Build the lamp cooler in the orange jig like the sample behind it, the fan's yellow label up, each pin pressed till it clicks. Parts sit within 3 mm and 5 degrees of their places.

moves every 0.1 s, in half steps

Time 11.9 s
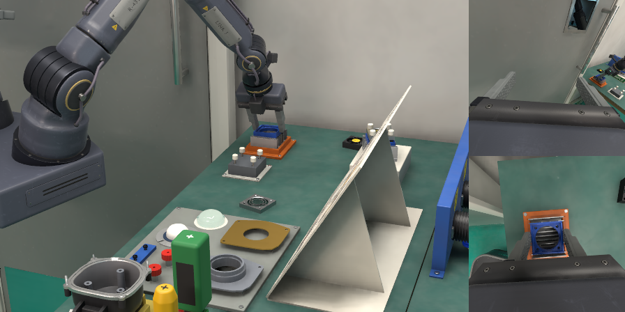C523 R519672700518591537593497463057e466557654 L356605741584519551553491416110e320536660

R499502498509500504500
hold
hold
R499502498500500500515
hold
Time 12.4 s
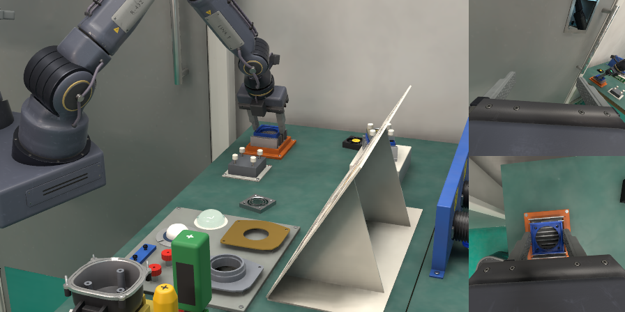C523 R519672700516590541593500463057e468557651 L356605741584519551553491416110e320536660

hold
hold
hold
hold
R498492501
R500474500
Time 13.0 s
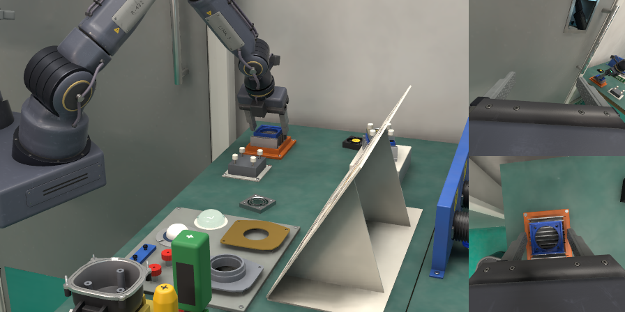C523 R519672700516590541593500463072e468557651 L356605741584519551553491416110e320536660

R508456498
R545460496501504498497
R582476498501510498500
R601498497502512499500
R609508497504512499500
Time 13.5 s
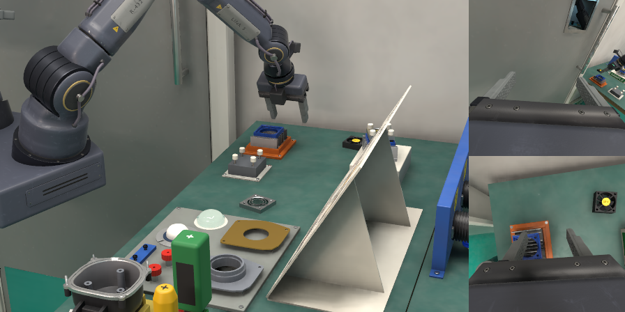C523 R534665700519590540590500457069e469560653 L356605741584519551553491416110e320536660

R611514495505512496500
R611514495505512496500
R609514495503512497500
R601512497503512497500
R580508497503510497500
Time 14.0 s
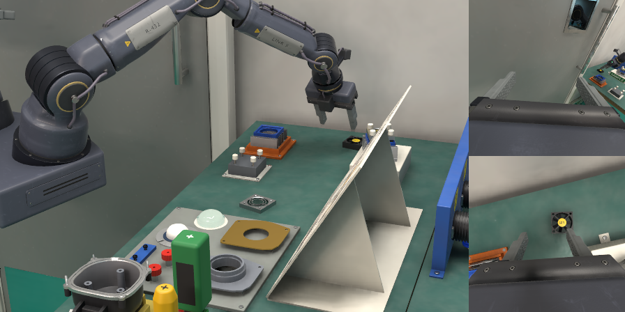C523 R564669699524588541585500448069e482581656 L356605741584519551553491416110e320536660

R553504498503506497500
R527500499
hold
hold
hold
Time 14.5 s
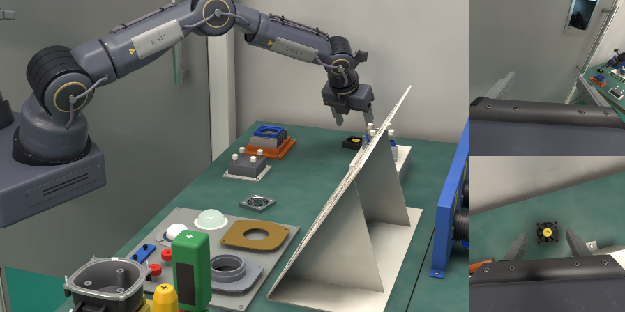C523 R571670698526587541584500446069e486589655 L356605741584519551553491416110e320536660

R502512506
R506528513500502500500
R507538511
R504534507
R501530504
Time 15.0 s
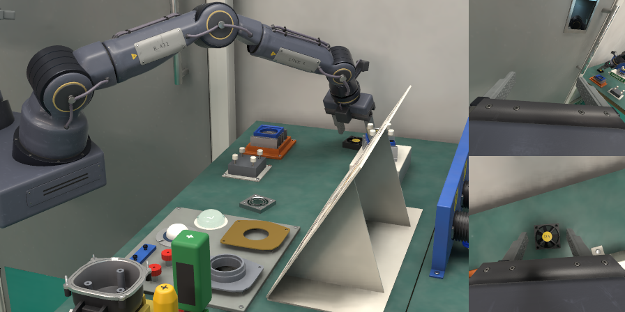C523 R573677701527587541583500445069e487596656 L356605741584519551553491416110e320536660

R499522502
R498512501
R499502498
hold
R498498499499500498472
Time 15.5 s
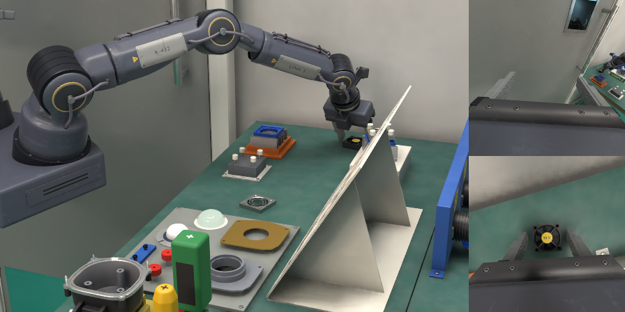C523 R573681701527587541583500445069e488599656 L356605741584519551553491416110e320536660

R498498501
R498498501500500500500
hold
hold
hold
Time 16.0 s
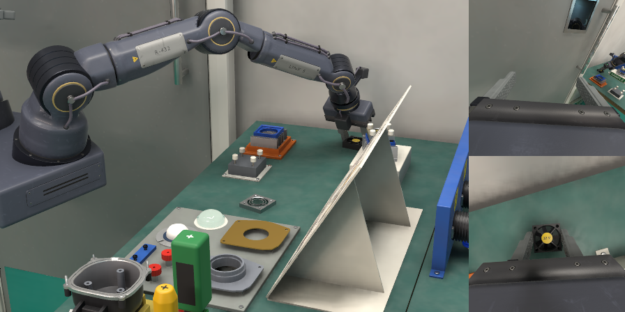C523 R573681701527587541583500445050e488599657 L356605741584519551553491416110e320536660

hold
hold
R496478499
R489456499
R463444494500496500500
R431450490500492500500
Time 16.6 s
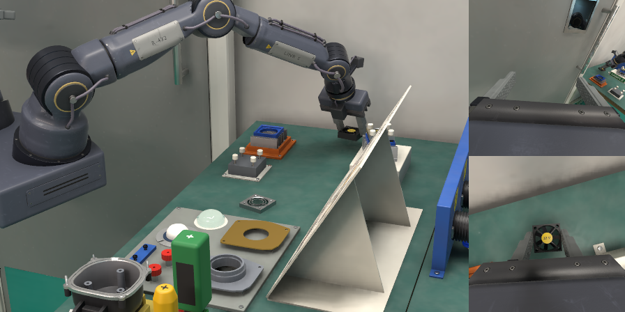C523 R568673700527587541584500446050e486590656 L356605741584519551553491416110e320536660

R408460488500490500500
R397472489500490500500
R395478487498488501500
R394480485499488502500
R394480485501488502500
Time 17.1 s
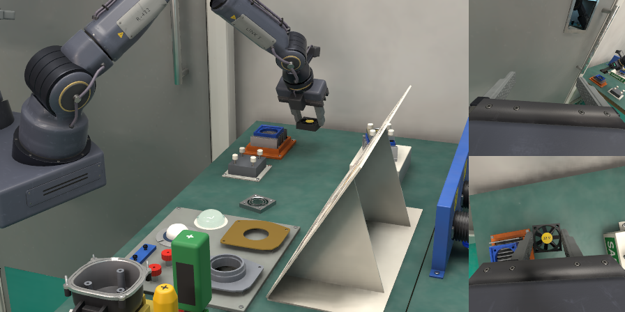C523 R541666697522587544589500455050e474564651 L356605741584519551553491416110e320536660

R394480485501490502500
R401480486498490501500
R405484487498488501500
R429498490
R459514493
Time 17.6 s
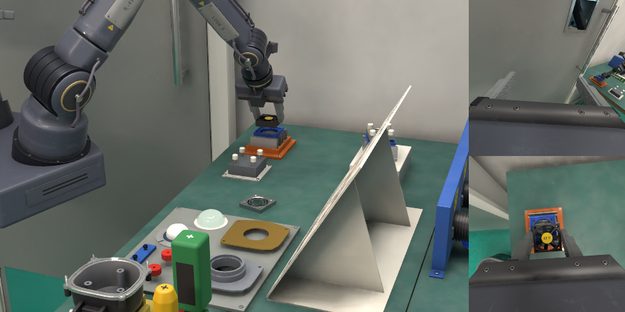C523 R518663694519587545593499463050e465551642 L356605741584519551553491416110e320536660

R481514497
hold
hold
R499498498
hold
hold
R499498498
hold
R499498498
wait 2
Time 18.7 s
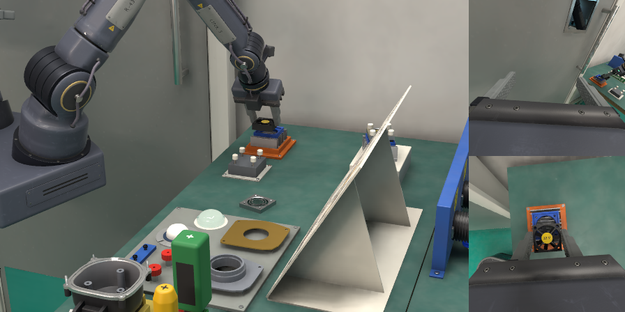C523 R517664694519587545593500462050e466551641 L356605741584519551553491416110e320536660

R504500515
R510504530
R510508530
R506510521
R503512510
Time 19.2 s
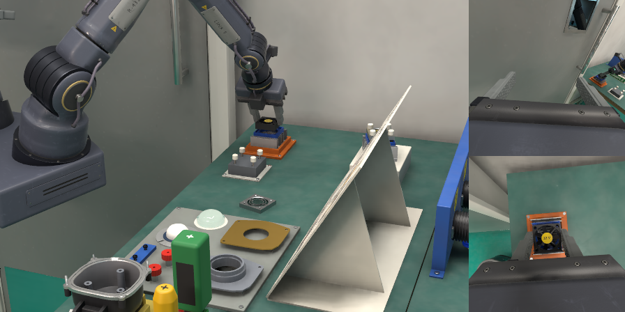C523 R519666700518587545593500462050e467554646 L356605741584519551553491416110e320536660

R501512502
R499512498
R498512499
hold
hold
